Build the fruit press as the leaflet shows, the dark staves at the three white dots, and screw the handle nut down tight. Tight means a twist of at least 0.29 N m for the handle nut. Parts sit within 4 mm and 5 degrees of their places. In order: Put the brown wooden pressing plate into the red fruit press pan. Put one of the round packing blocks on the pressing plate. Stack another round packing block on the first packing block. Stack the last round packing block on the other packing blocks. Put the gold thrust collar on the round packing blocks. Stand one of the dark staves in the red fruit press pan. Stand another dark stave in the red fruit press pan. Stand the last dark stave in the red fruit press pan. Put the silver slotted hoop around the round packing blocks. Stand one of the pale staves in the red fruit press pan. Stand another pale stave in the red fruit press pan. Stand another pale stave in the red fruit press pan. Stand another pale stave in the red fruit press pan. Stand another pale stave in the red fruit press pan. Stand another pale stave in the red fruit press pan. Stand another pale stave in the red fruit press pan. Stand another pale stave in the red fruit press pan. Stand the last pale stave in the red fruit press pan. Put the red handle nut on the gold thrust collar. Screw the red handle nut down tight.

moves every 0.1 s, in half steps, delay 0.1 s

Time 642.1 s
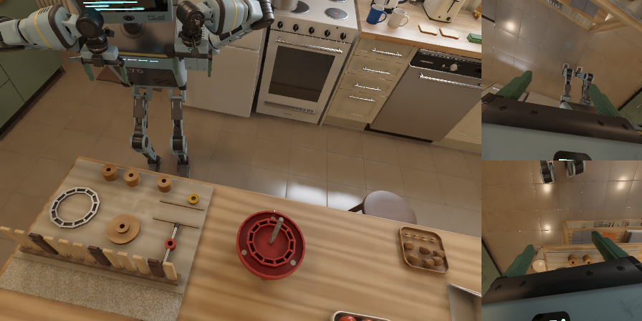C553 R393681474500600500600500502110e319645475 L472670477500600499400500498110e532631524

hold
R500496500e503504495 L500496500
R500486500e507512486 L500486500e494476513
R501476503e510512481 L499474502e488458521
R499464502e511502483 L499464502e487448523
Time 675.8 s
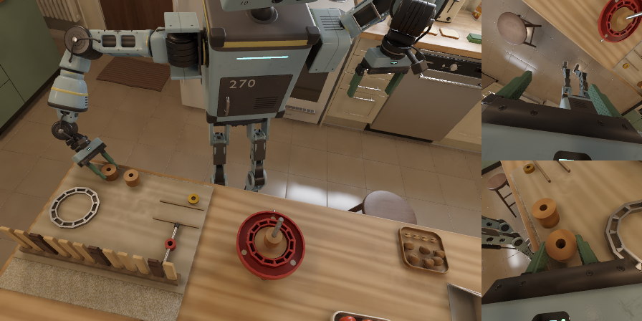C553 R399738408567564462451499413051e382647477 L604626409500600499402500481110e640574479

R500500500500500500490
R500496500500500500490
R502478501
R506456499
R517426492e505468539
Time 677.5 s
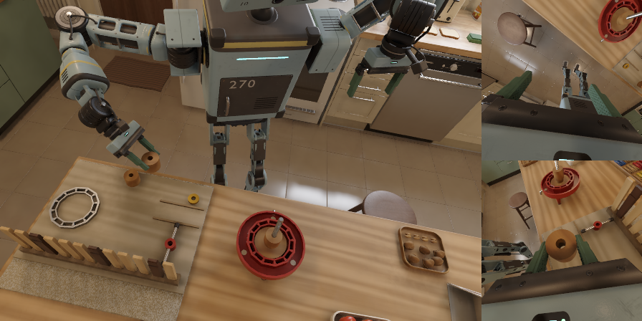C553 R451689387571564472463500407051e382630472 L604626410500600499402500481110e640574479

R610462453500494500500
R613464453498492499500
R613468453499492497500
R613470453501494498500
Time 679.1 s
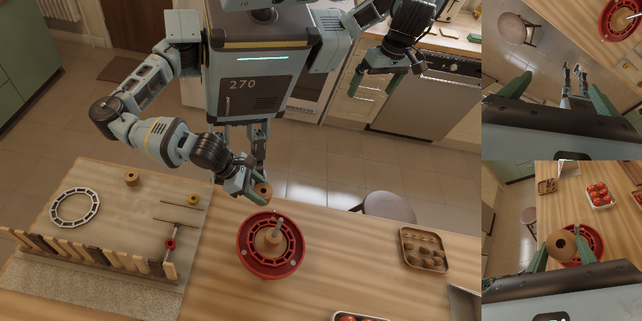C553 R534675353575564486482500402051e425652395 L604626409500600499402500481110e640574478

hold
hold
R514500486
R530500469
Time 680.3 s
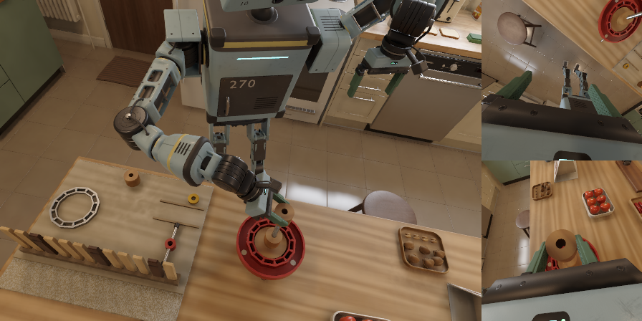C553 R548679340575565486482500402051e442653388 L604626409500600499402500481110e640574478

R498534499
R500548500
R500560500
R500564500
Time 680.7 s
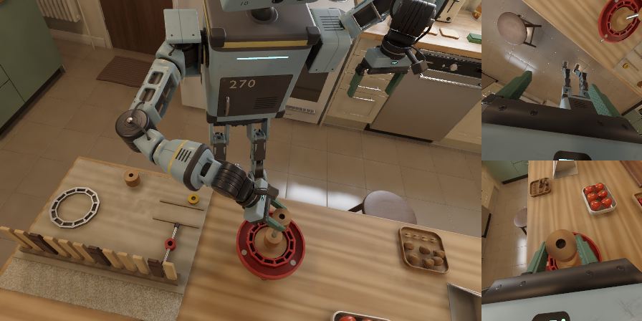C553 R548688340575565486482500402051e442657389 L604627409500600499402500481110e640574479

R500568500
R499568502
R500560500
R500550500
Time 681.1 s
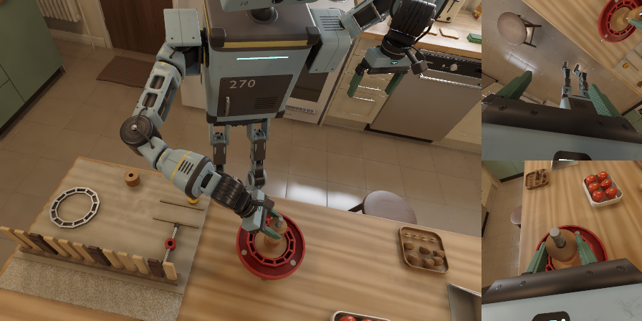C553 R548702340575565486482500402050e443664391 L604626409500600499402500481110e640574479

R500534500
R500522500
hold
R497506501
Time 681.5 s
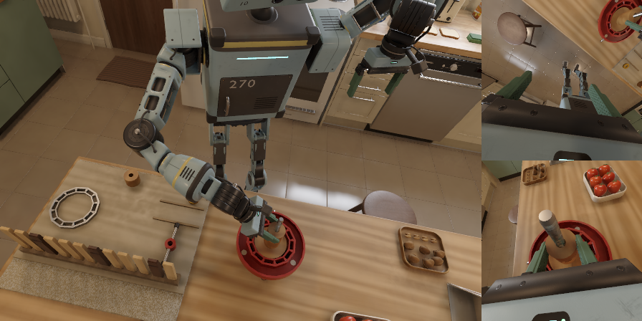C553 R548708340575564486482500402050e444668392 L604626410500600499402500481110e640574479

hold
hold
R500506500501500503526
hold
hold
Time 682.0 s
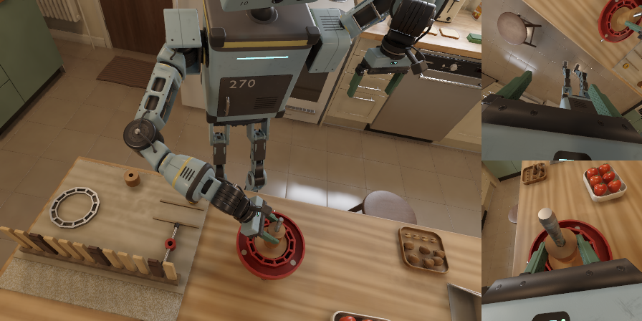C553 R548709340575565486482500402062e444668392 L604627409500600499402500481110e640574478

R498498499
R496496502
R483484503
R467472507
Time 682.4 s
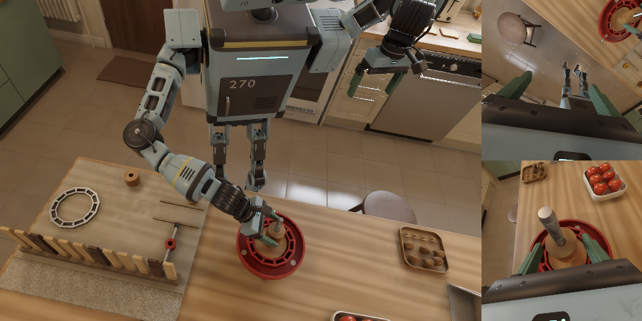C553 R547708340575565486482499402076e444668392 L604626409500600499402500481110e640574479

R448468513
R432472522501502503500
R411486537504508512500
R392502551506514521500e408460537
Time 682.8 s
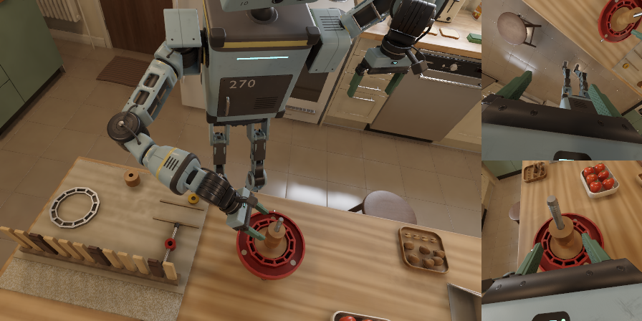C553 R535702343573566485480499402076e433664395 L604626409500600499402500481110e640574479

R383512557506516523500
R381514560509516523500
R381520563511516524500
R380520562511516524500
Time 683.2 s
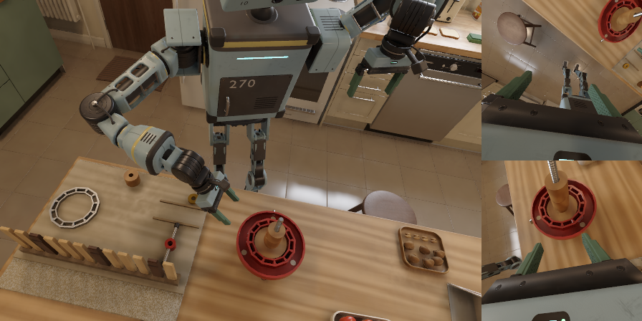C553 R509704356559578480468499405076e414657404 L604626409500600499402500481110e640574479

R383522561509516523500
R381524563511516524500
R380524565513516523500
R380524562512516522500
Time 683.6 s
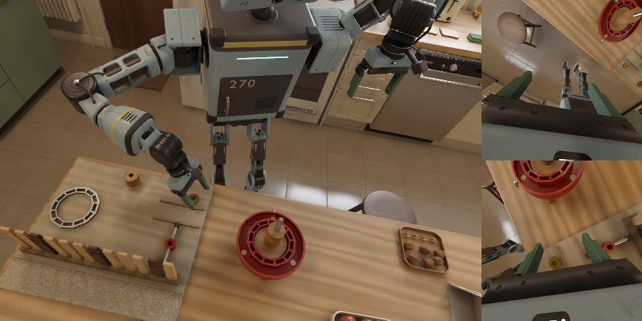C553 R484709369542588479457499410076e398651419 L604626409500600499402500481110e640574478

R380526565513516520500
R382528566514516522500
R380528565516516523500
R383528564516516523500
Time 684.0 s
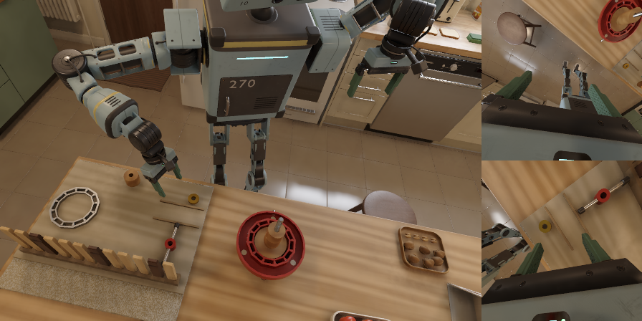C553 R458714382525595484446499416076e388645437 L604626410500600499402500481110e640574479

R383530564516518520500
R385534565516518520500
R388536565517518521500e490478558
R396538558517516518500
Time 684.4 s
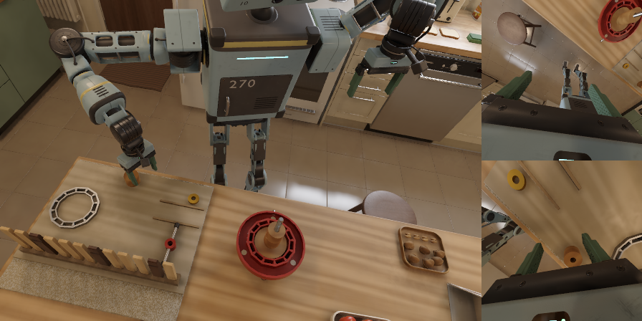C553 R433721396508599493436500423076e383637452 L604626410500600499402500481110e640574479

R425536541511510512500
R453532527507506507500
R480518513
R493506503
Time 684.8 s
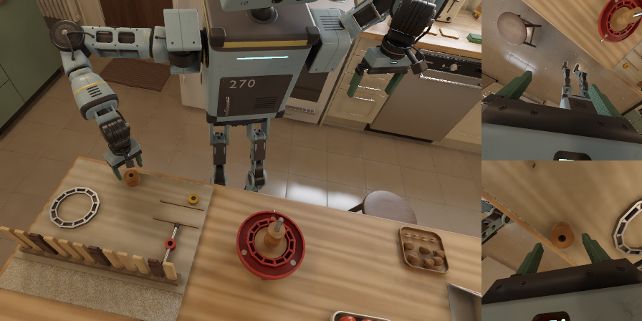C553 R419728404500600500430500428076e382635459 L604626409500600499402500481110e640574479

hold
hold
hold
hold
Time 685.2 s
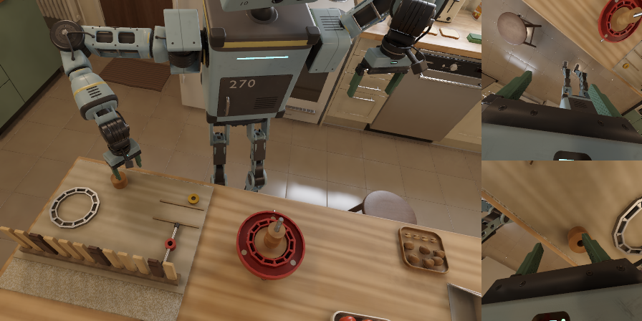C553 R418729404500600500430500428076e382635459 L604626410500600499402500481110e640574479

hold
hold
R488512497
R476524496
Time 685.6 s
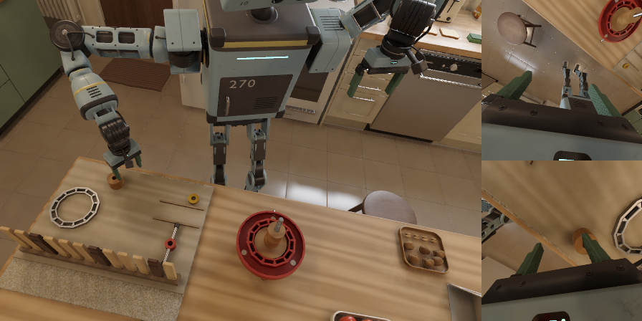C553 R418729404500600500430500428076e382635459 L604626409500600499402500481110e640574479

R476532496
R482534495
R489538498
R496540502
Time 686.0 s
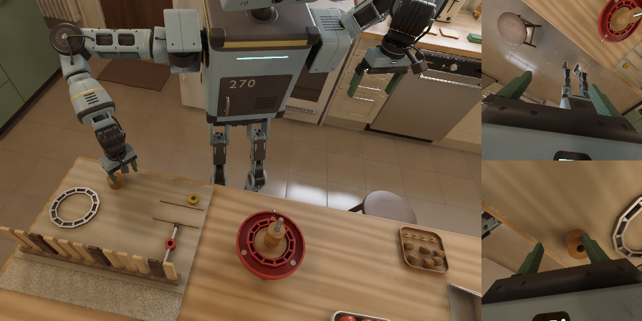C553 R414734403500600499430499428074e382636457 L604626410500600499402500481110e639574479

R496542502
hold
R496540502
hold
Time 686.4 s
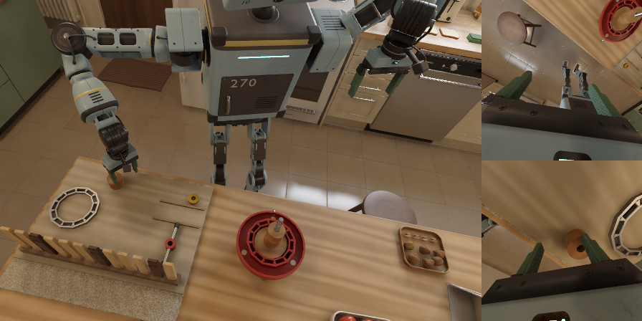C553 R414735403496600496430494428074e382636457 L605627410500600499402500481110e640574478

R496538502
R496524502
R496508502
R494490501
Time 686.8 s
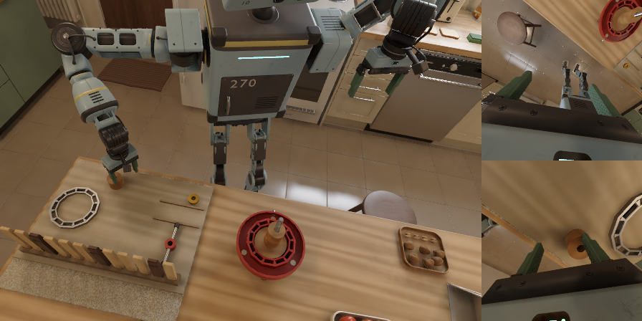C553 R414735403497600496430495428074e382636457 L605627410500600499402500481110e640574478

R491472499
R480464494
R465470491
R459486490
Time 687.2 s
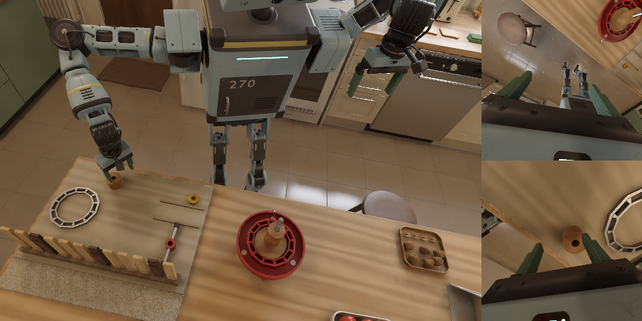C553 R410730402500600499430499428076e382634460 L604626410500600499402500481110e639574479

R463498490
R477502495
hold
hold
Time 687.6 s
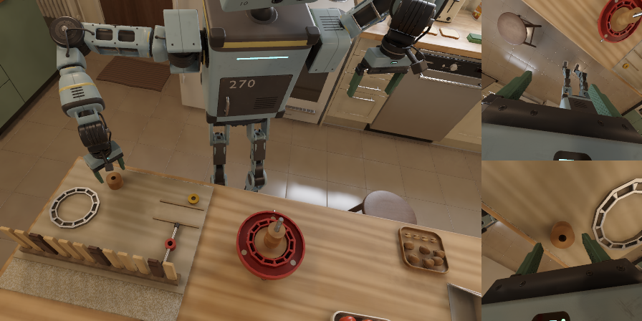C553 R404729400500600500430500428076e382633461 L604626409500600499402500481110e640574479

hold
hold
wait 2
R500514500
R497528501
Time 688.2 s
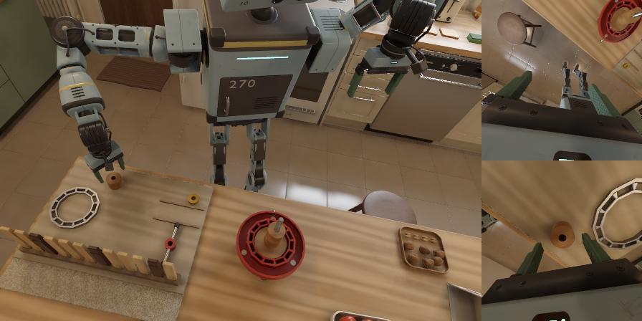C553 R404729400500600500430500428076e382633461 L604626409500600499402500481110e640574479

R497538501
R497542501
R497538501
R497530501
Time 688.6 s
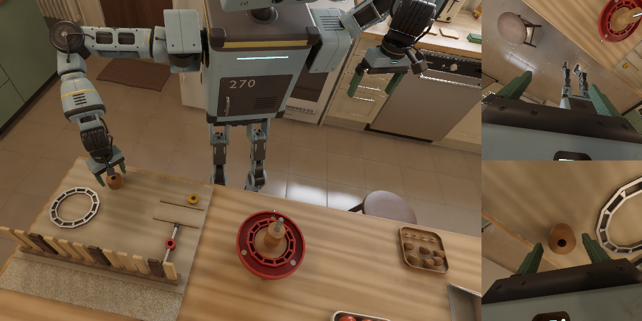C553 R403736400500600500430500428076e382635458 L604626409500600499402500481110e640574479

R500518500
hold
hold
hold
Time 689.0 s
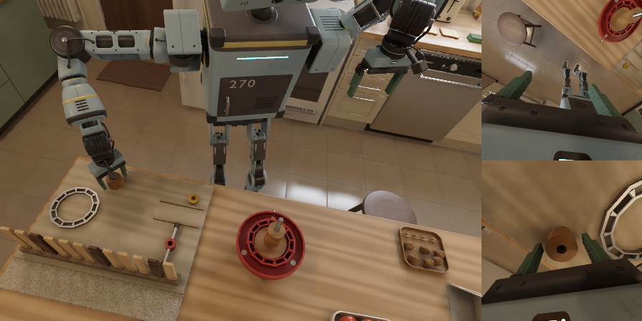C553 R403740400500600500430500428076e382637456 L604626409500600499402500481110e640574479

R500500500500500500460
R500500500500500500460
R500500500500500500460
R500500500500500500460
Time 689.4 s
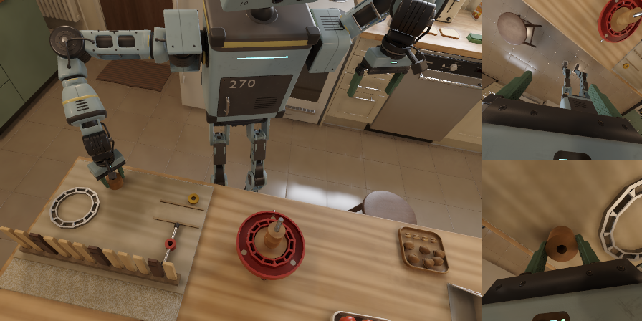C553 R403740400500600500430500428053e382636456 L604626409500600499402500481110e640574479

R500500500500500500490
R500500500500500500490
R500490500500500500490
R504474498
R523456491
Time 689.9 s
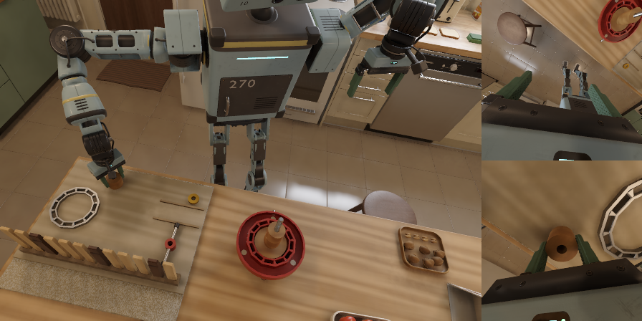C553 R403739400500600500430500428053e382636456 L604626409500600499402500481110e640574479

R553446478e499502502
R581438465500498500500e501514484
R598438457
R605440454
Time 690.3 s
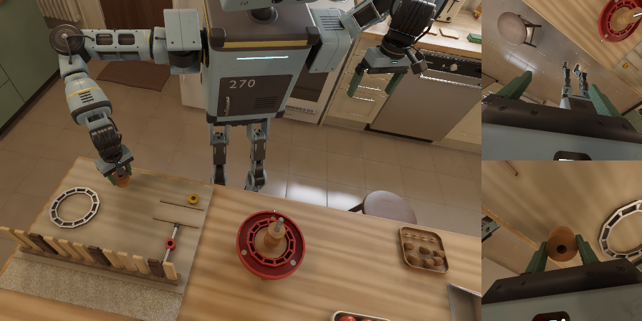C553 R416727395500600499431500428053e382636456 L604626410500600499402500481110e640574479

R608442454501498498500
R609444455
R609446455500498500500
R610446453
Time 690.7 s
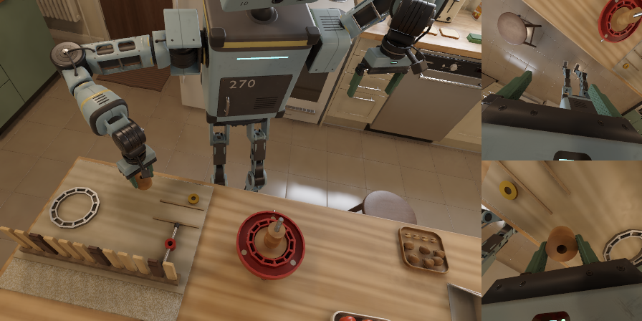C553 R439714385501600500432500427053e386642442 L604626409500600499402500481110e640574479

R611446451500498500500e551520397
R611448451e561510397
R613448453
R612452454500498500500
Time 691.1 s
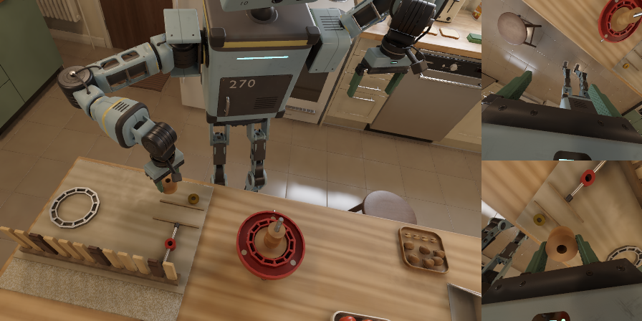C553 R463702375500600499433500426053e397647420 L604626409500600499402500481110e639573479

R613452453
R611452451501498498500
R613452453
R613454453500498500500e605478433
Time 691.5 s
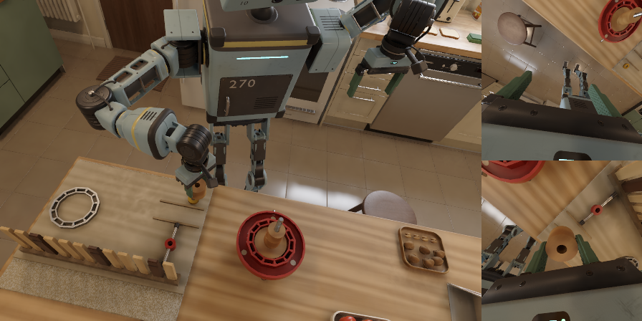C553 R487692365501600500434501425053e416647400 L604626409500600499402500481110e639573479

R613454453
R613456453
R614458451498498499500
R611462451
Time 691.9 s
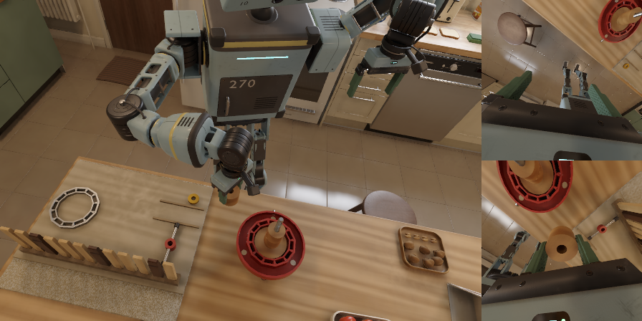C553 R512682355500600501434501425053e441642388 L604626409500600499402500481110e639573479

R610468453498498499500
R594480459
R568496470
R537504481
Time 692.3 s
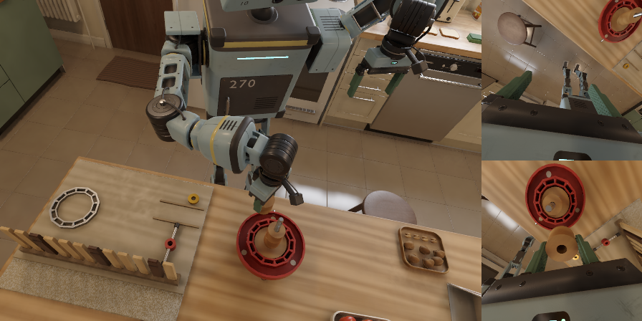C553 R534676347500600501435501424053e467637384 L604626409500600499402500481110e639573479

R513504492
hold
hold
hold
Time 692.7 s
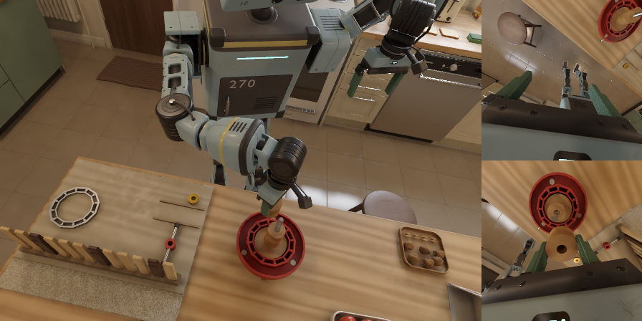C553 R537677345501600500435501424053e473636384 L604626409500600499402500481110e639574479

hold
R514500490
R530500479499500502500
R542506477
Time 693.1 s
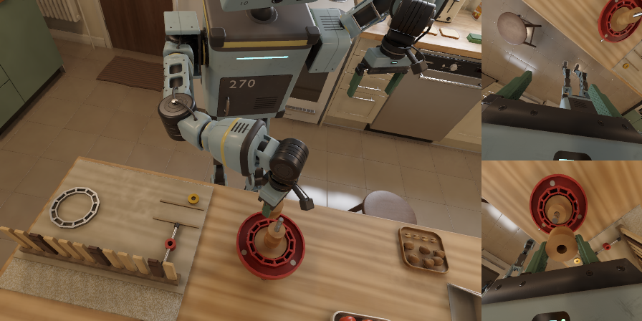C553 R539677344501600501435501424053e474636384 L604626409500600499402500481110e640574479

R540512476
R524516485
R506518494
R498520499
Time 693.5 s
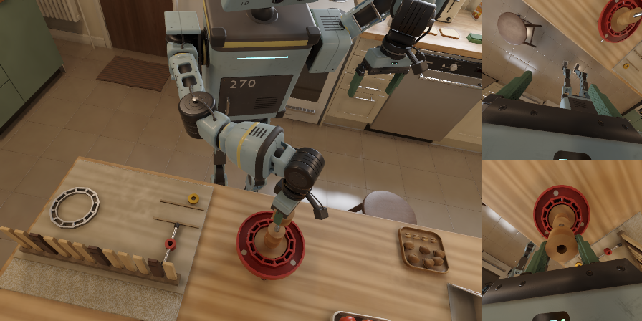C553 R546680340500600500435500424053e486635387 L604627409500600499402500481110e640574479

R498520499
R502528501
R500540500
R500550500
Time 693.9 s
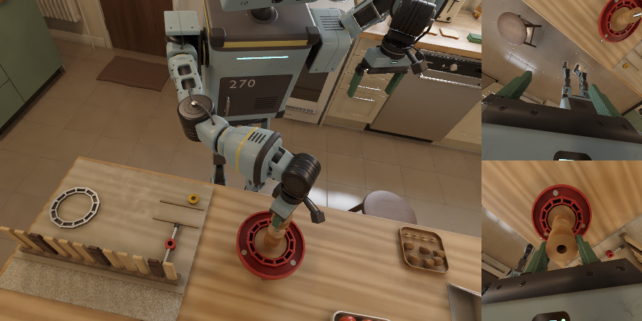C553 R546685340500600500435500424053e486638386 L604626410500600499402500481110e639574479

R498556499
R500552500
R500542500
R500528500
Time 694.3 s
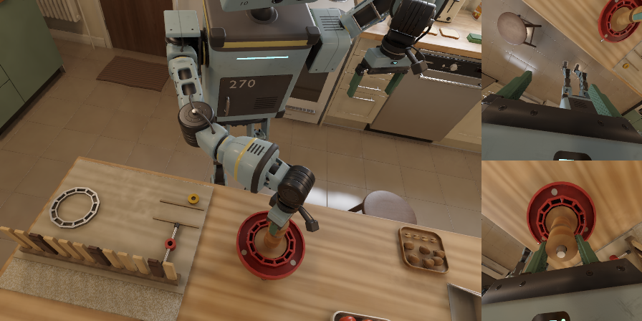C553 R546696340500600500435500424053e485644387 L604626409500600499402500481110e640574479

R500520500
R500510500
hold
hold
